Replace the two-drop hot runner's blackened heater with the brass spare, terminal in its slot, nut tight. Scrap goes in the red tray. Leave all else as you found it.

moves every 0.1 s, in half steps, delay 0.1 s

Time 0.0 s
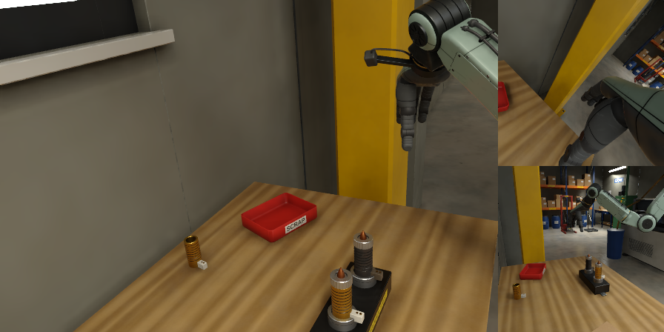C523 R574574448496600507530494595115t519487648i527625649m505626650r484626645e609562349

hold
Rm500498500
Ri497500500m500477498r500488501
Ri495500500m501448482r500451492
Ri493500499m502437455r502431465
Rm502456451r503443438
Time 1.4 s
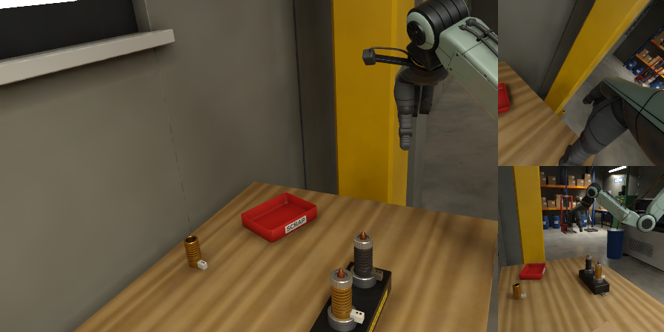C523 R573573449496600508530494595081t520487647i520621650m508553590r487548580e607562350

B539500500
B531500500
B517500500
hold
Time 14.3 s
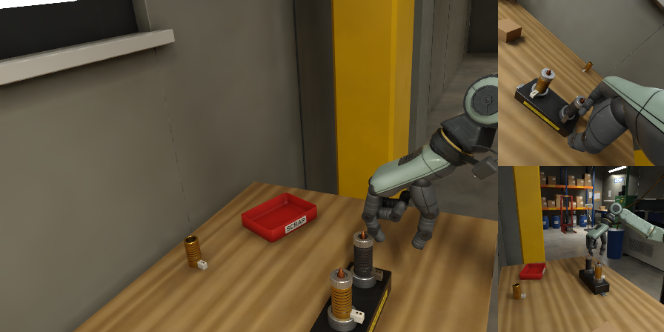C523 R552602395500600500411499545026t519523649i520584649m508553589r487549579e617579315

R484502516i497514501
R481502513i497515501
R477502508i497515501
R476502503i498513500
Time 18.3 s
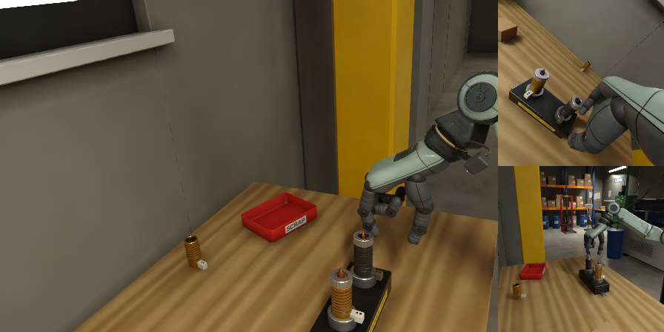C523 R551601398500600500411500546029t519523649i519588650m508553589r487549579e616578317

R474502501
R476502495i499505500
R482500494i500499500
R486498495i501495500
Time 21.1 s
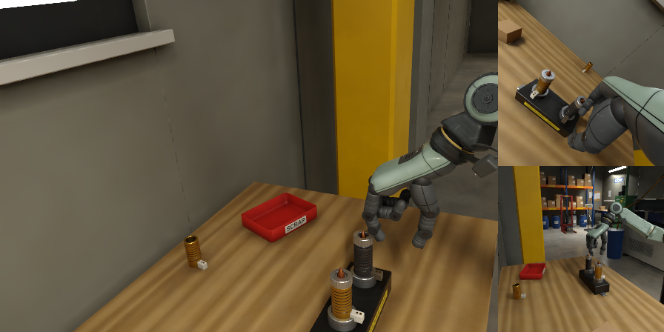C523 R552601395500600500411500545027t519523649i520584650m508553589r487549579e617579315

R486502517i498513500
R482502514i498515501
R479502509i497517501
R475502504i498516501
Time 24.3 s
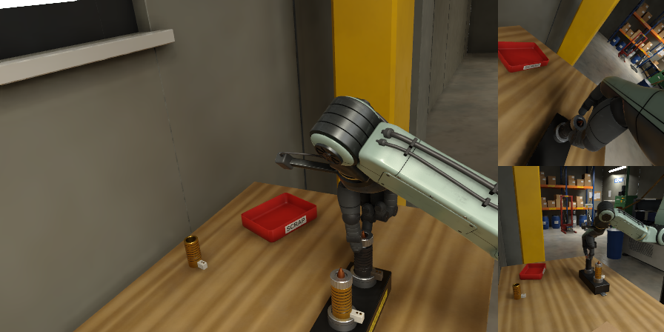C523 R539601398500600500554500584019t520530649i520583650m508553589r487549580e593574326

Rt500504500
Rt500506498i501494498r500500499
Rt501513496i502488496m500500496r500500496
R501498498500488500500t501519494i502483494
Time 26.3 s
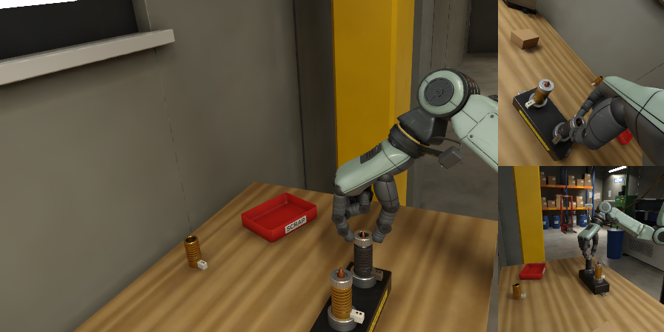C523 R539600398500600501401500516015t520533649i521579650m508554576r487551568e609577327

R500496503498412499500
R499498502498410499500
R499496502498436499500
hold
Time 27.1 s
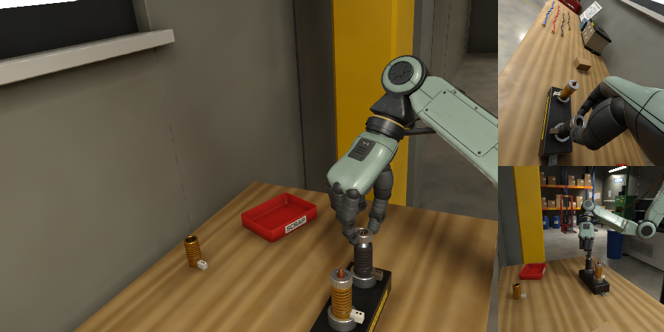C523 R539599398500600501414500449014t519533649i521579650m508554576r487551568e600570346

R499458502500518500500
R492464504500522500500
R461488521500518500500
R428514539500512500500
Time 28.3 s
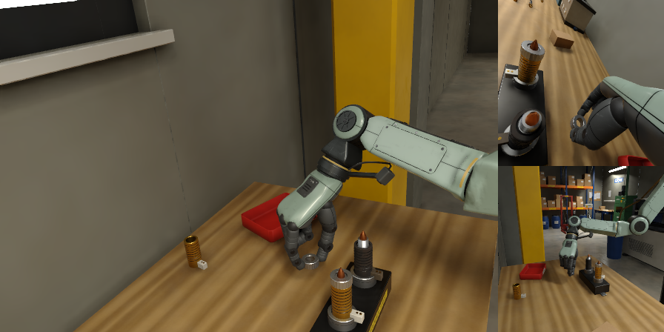C523 R517622411501600499406501466014t519533649i521579650m508554576r487551568e590563354

R501546498
R502530497
R501516498
hold
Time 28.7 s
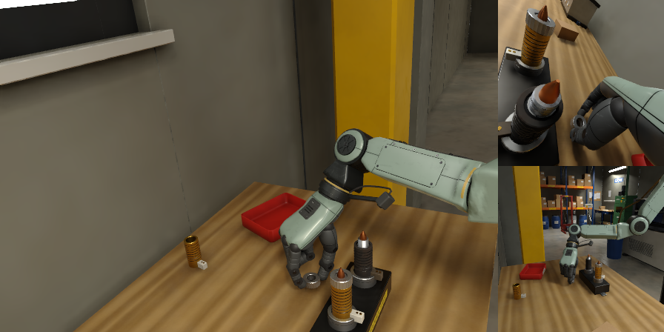C523 R517632410501600500406500466014t519533649i521579650m508554576r487551568e590563354

hold
Rt503518495r500501499
Rt502514497i501487497r500501500
R500500500t501505499i501495499
Rt499500500i501500500r500499501
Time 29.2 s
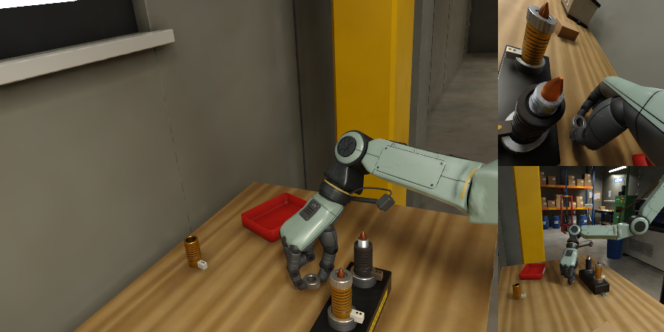C523 R517632410500600500406500466015t520533649i520579650m508554576r487552567e591564354

Rt500499500i501500500r500499500
R500498500i500501500
R500492500t500499500
R500486500t500497500i499503500
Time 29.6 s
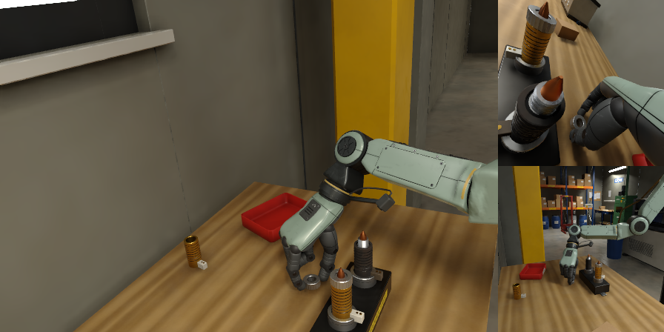C523 R517632411500600500406500466018t519531649i521582650m508554576r487551568e591564354

R501474498500502500500t500493499i499506499m500499504r500499504
R501464498497506500500t500492500i499507500m500500507r500499506
R500464500496516499500m500500507r500498508
R499470502494526498500m499500507r500499507
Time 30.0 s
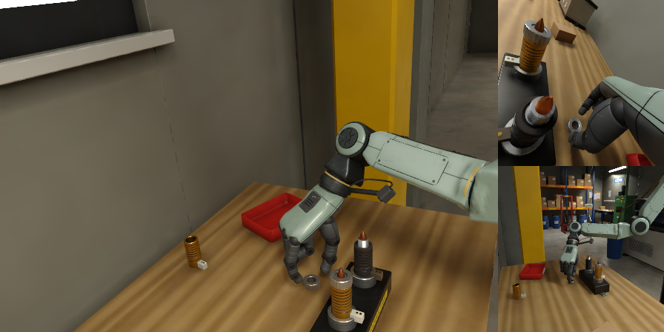C523 R517625411500600500405500470028t519524649i520588650m508554582r487550573e592565352

R500474500491534499500m499499506r500499505
R502472501491536499500r500500503
R502470501493536500500m500500502
R499470502493536500500m500500501
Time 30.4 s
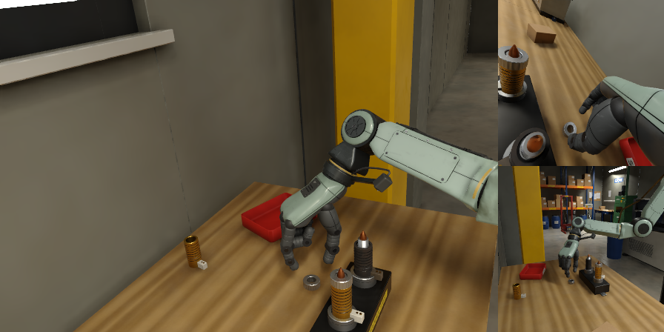C523 R517619410500600493400500495030t519522649i520589650m508552588r487548579e594567348

R499472502493536500500m500500501
R500472500492536501500
R502470501492536501500
R502470501492536501500
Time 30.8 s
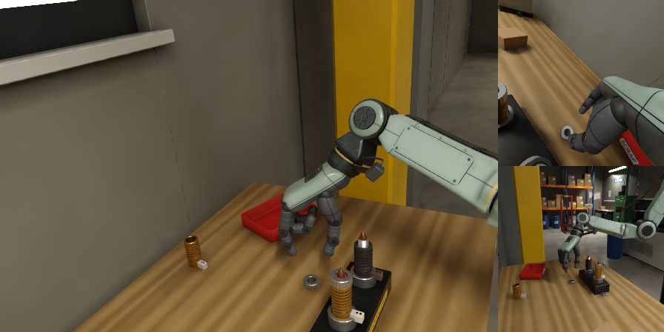C523 R517613411497599488402500520030t519522649i520589650m508552589r487549579e596569345

R503472500493536503500
R507474497492536504500
R511474495492536504500
R513474495495536504500
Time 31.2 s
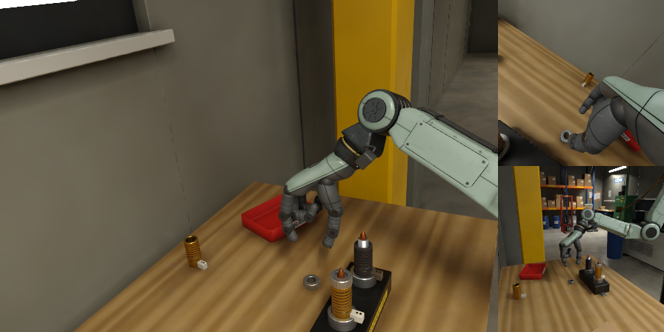C523 R518606410490598483413500550030t519522649i520589650m508552589r487549579e599572339

R519478491495536504500
R523480489494536505500
R525480486494536505500
R528482485494536505500
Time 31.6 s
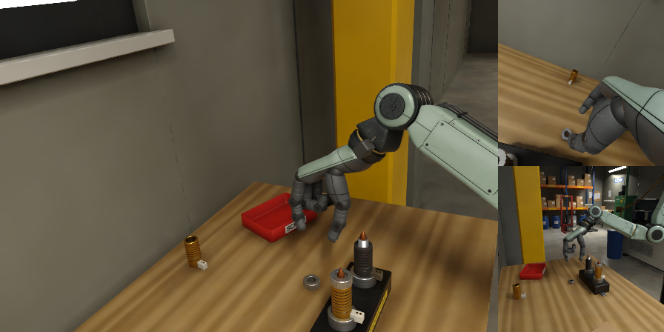C523 R522601408481597483431500572030t519522649i520589650m508552589r487549579e604575332

R529484484495536507500
R532484483495536507500
R533482482495536507500
R530482482497536508500
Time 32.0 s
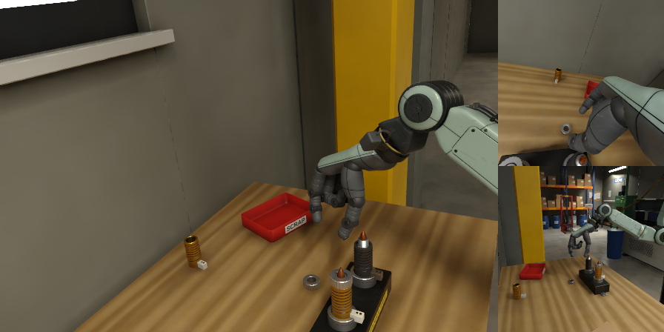C523 R528597405473595485451500587030t519522649i520589650m508552589r487549579e608577325

R530484482497536508500
R530484482497536508500
R531484480498536506500
R530486482498534506500
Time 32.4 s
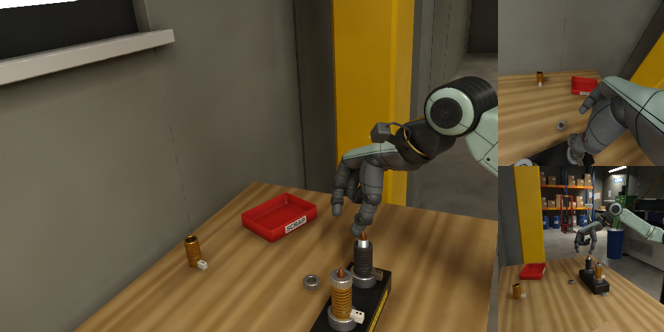C523 R534593401463593492478500597030t519522649i520589650m508552589r487549579e614578316

R525502486498528506500
R518522488499522504500
R509538494
R501546498500504500500
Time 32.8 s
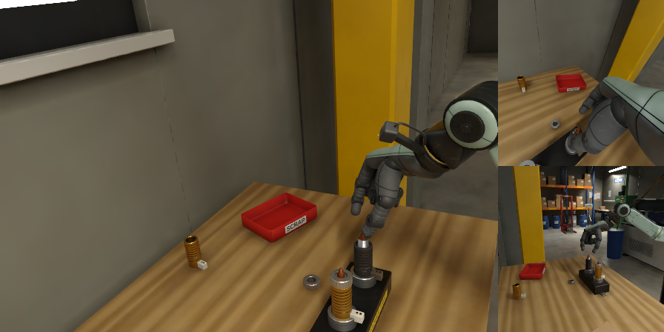C523 R540594398458591500500500600030t519522649i520589650m508552589r487549579e620579309

R500550500
R500548500
R500540500
R501530498
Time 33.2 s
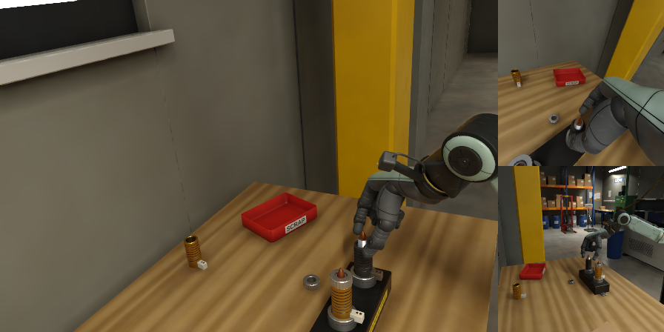C523 R540604398458591501502500600030t519522649i520589650m508552589r487549579e622579306

R501516498
hold
hold
R499498502500498500500t501503500i500497500
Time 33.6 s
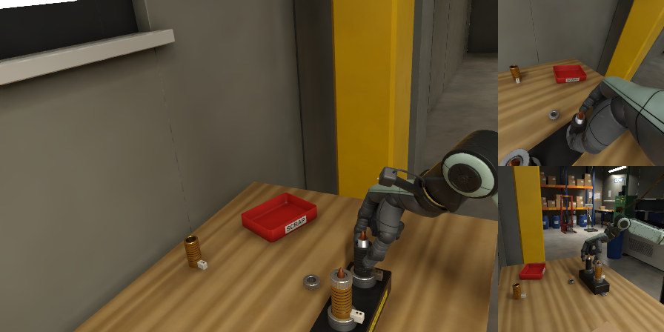C523 R540608398458591501502500600030t519522649i520589650m508552589r487549579e623579305

Rt501506500i500494500
R500500500t500509500i500491500
Rt500510500i501489500
Rt500511500i501489500
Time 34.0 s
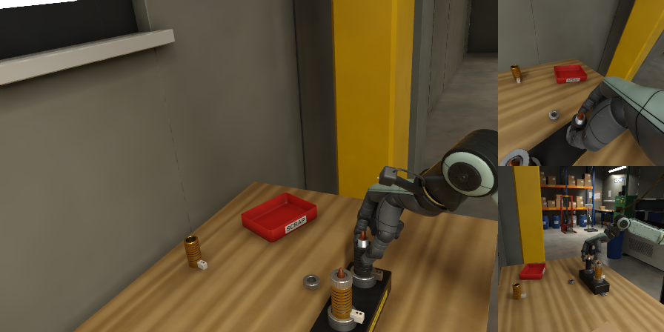C523 R540608398458591500501500600016t519531649i520580651m508552589r487549579e623579305

hold
Rt501505498i501493498
R500498500t501514495i502484494m500500497r500500497
R500478500500502500500t502523492i504475491m500500496
R500456500t502525492i504475491r500500496
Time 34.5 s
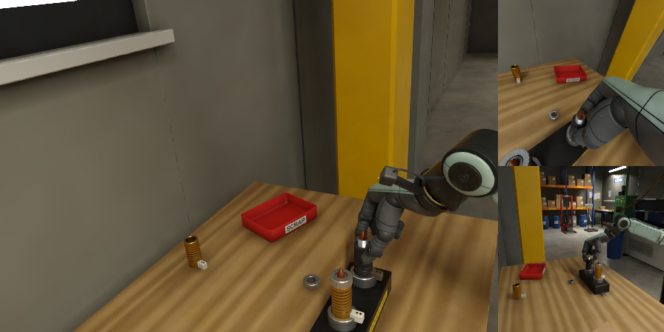C523 R540608398458591500501500600013t520533649i521577650m508553588r487549578e623579305

R500440500t502526492i504474491m500500496r500500497
R500432500m500500496r500500497
R500430500t503525492m500500496r500500497
R499430502m500500496r500501497
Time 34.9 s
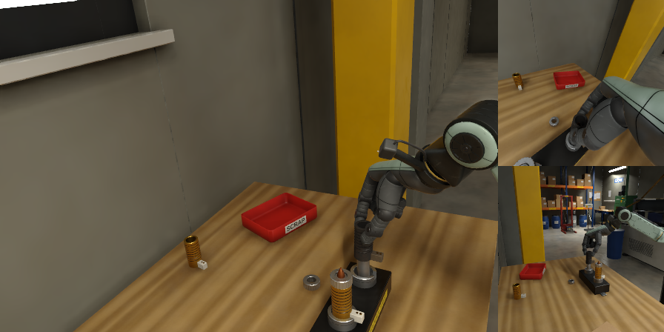C523 R540594398458591501502500600012t518533648i521576650m508553582r487549573e620579309

R498432506t504526492m500500496r500501497
R494436515
R480464545498502499500m500501497r500501497
R467496577498506499500
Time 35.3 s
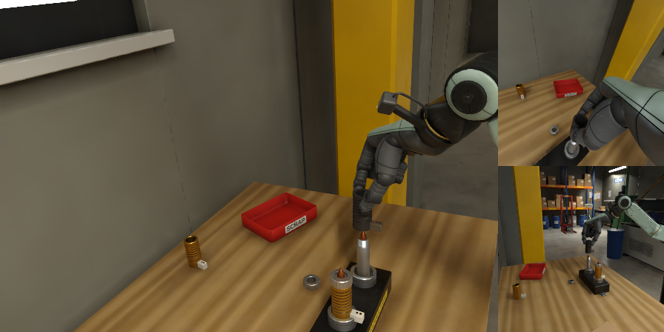C523 R539581400458591501502500600012t519533648i521577650m508553578r487550570e615578315

R458512593500508500500
R458516593502508501500m500500499r500501499
R461516593502508501500
R461516593502508501500
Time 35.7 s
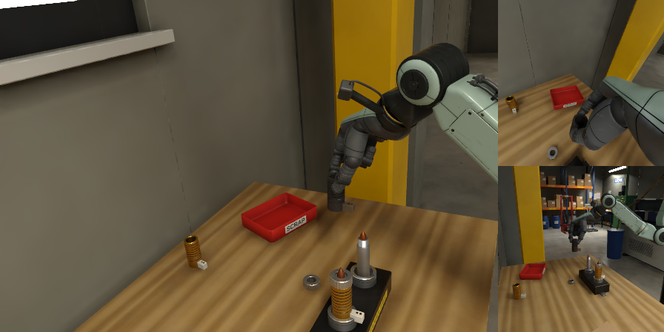C523 R531583418458591502507501600013t519533648i521577650m508554576r487551568e604576329

R461516593503508500500
R461518593503508500500
R461518593502508501500
R459516591502508501500
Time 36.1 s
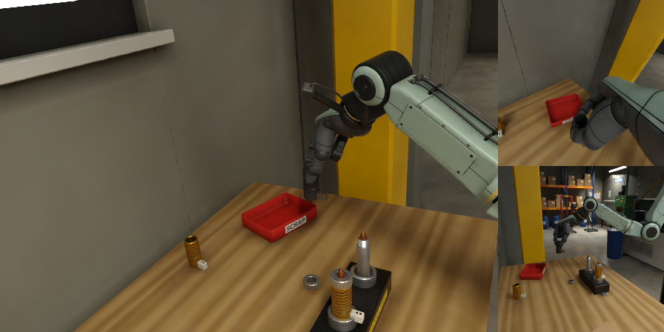C523 R522587439459591504512501599013t519533648i521577650m508554576r487551567e594570343

R461516590503510500500
R463516587503508500500
R466518579502508501500
R469522571503508502500
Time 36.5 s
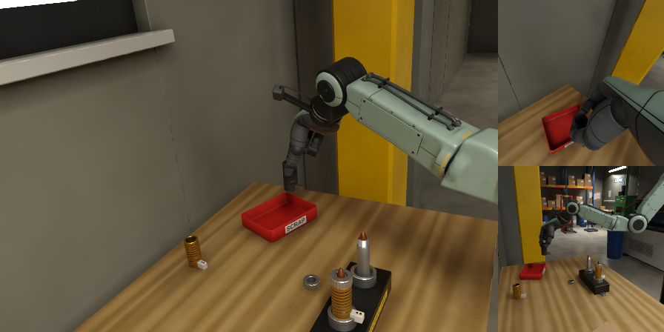C523 R512592461459591506518501598013t519533648i521577650m508554576r487551567e583557360

R473532562504506501500
R482552546503504500500
R488564531
R495560514502502501500
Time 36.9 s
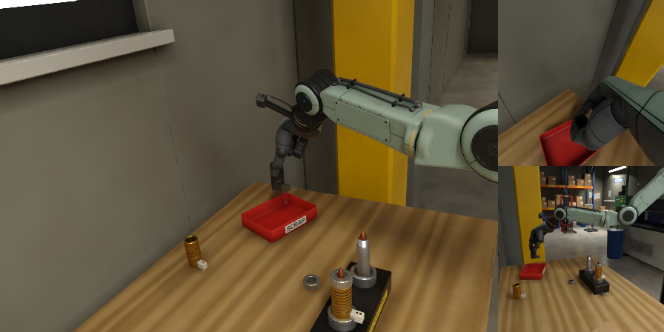C523 R507599473459591508521501598013t519533648i521577650m508554576r487551567e578549368

R499544502
R501524496
hold
hold
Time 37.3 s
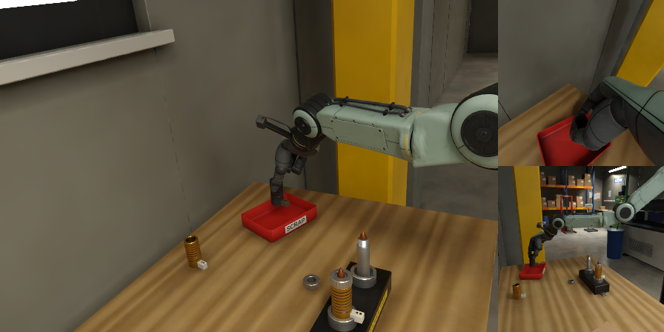C523 R506609475459591509522500598013t519533648i521577650m508554576r487551567e577546370

hold
R500518500
R500536500t505526492
R500542500
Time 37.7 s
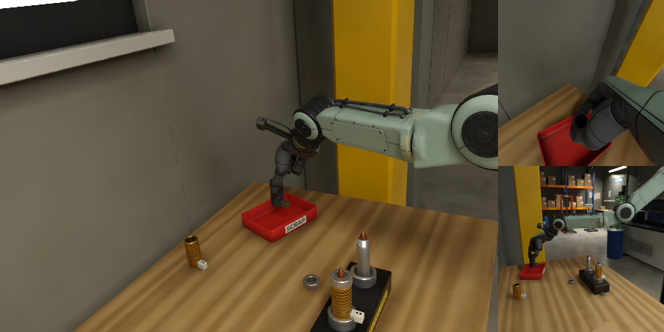C523 R506611475459591509522500598013t519533648i521577650m508554576r487551567e576546370

R500538500
R502530501
R503522500
R500510500
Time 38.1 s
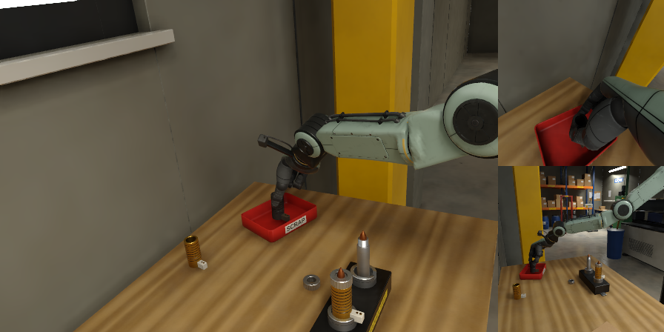C523 R506620475459591509522500598013t520533649i521576650m508554576r487551567e575543372

hold
hold
hold
R500500500t502513497i502487497
Rt499500500i500499500
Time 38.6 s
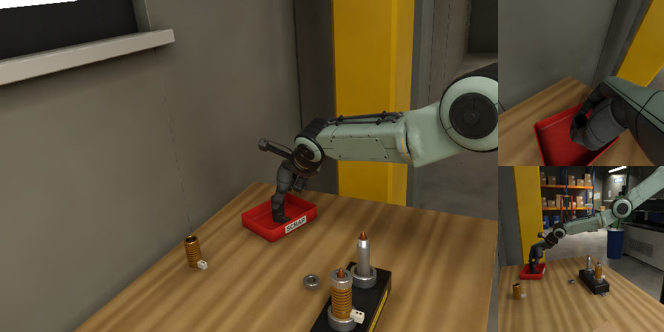C523 R506621475459591509522500598013t520533649i521576650m508554576r487551567e574541373

Rt500499500i500501500
R501498498
R501494498t500500499
R500486500i500500499
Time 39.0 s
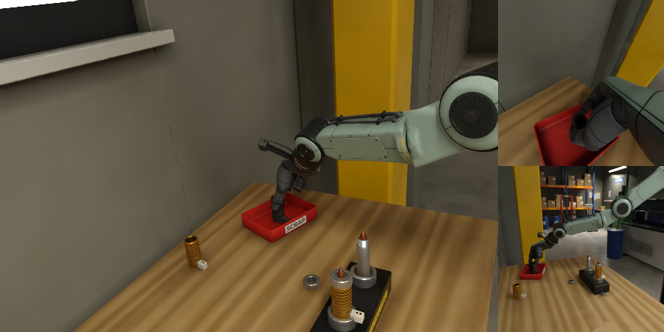C523 R506621475459591509522500598016t520531649i520579651m508554576r487551567e574542373

R500474500t500496500i499505499m500500501r500500501
R498460499t500492500i499510499m500500502r500498506
R488450489t500490500i499511500m500498509r500499506
R472452477500496500500t500495500i500506500m500499510r500499507
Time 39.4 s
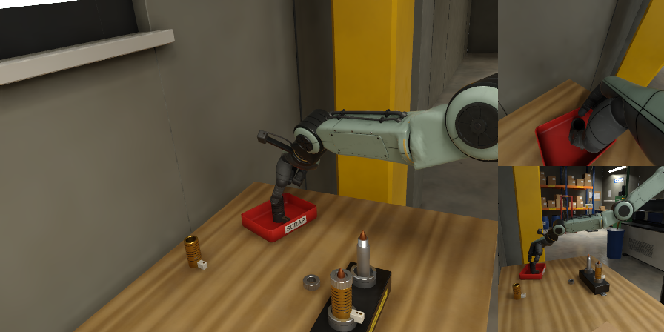C523 R506615475459591509522500598023t520527648i520584650m508554577r487551570e575545371

R449464464502494501500t500499500m500499509r500499506
R428478449500492503500m500500505r500499505
R420484443499490502500r500499503
R419484445500490503500
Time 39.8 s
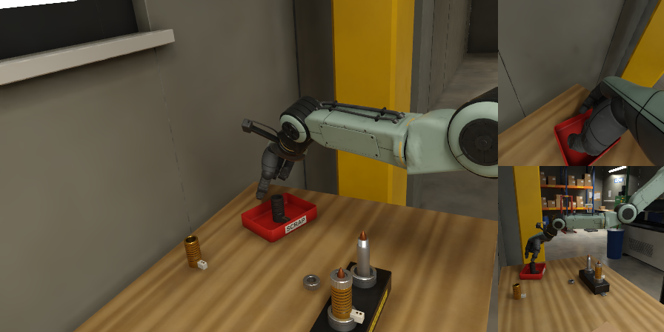C523 R496607467458590508518500598030t520522648i520590650m508552588r487549578e573547366

R420484443500490503500m500501501
R423484443499490502500
R422482444500490503500
R422484444500490503500
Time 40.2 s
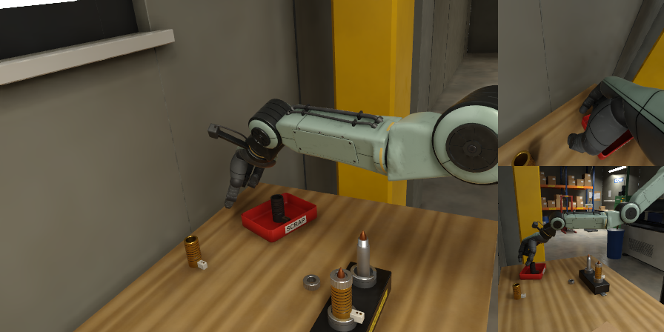C523 R478604454456590505511500599030t520522648i520590650m508552589r487548579e565546361

R423484445499490502500
R430486450499492502500
R446488462500494503500
R464492472500496503500
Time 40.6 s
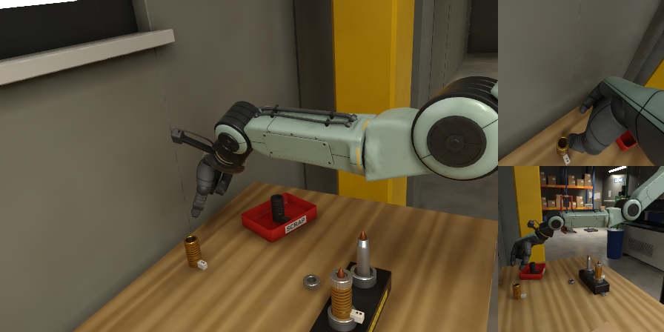C523 R461600442455589502504500600030t520522648i520590650m508553589r487548579e557541358

R480494486
hold
hold
hold
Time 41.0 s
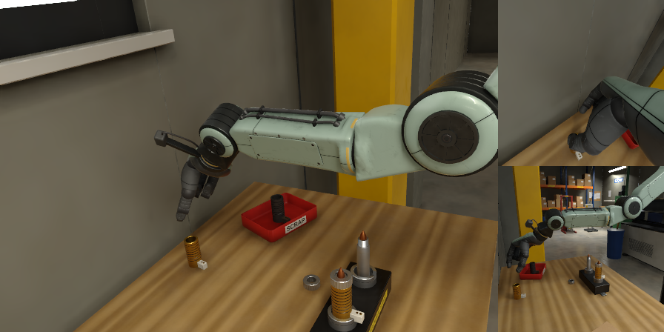C523 R456599438454589501502500600030t520522648i520590650m508553589r487548579e555539356

hold
R501502498
R501510498e502512501
R500526500e502526501
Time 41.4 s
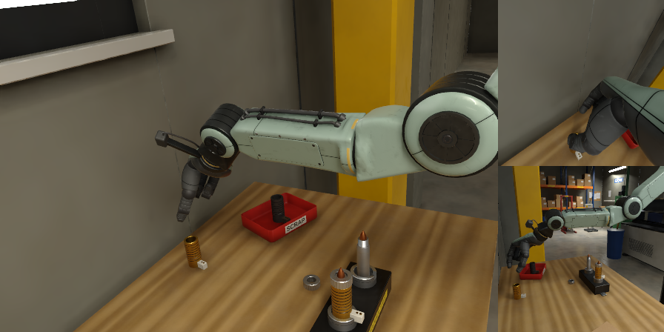C523 R456599438454589501502500600030t520522648i520590650m508553589r487548579e555540356

R500540500e500536503
R499546502e499538502
R499544502e499540502
R500532500e503544500
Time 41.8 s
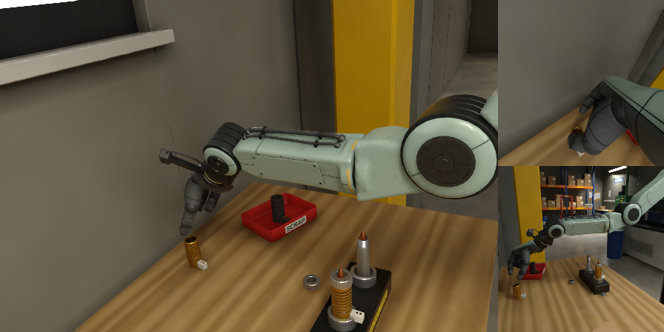C523 R456610438454589501502500600030t520522648i520590650m508553589r487548579e555549357

R501514498e503528500
hold
R500498500
hold
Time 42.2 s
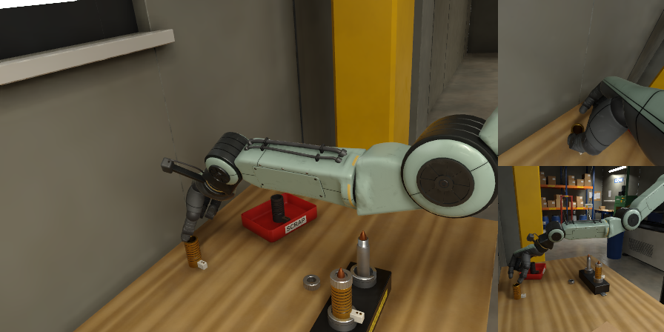C523 R456611438454589501502500600030t520522648i520590650m508553589r487548579e555552356

hold
R500516500
R502530501
R503538500
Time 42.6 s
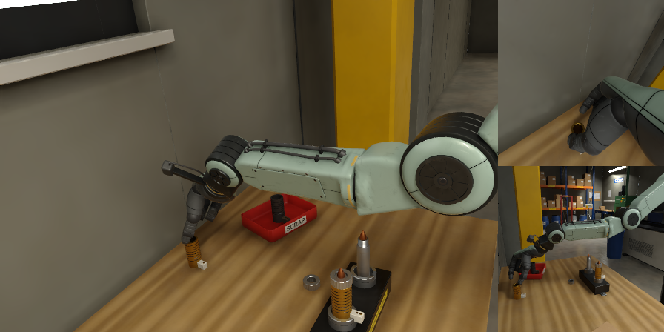C523 R456615438454589501502500600030t520522648i520590650m508553589r487548579e554551357

R501538498
R500532500
R499522502
R500512500
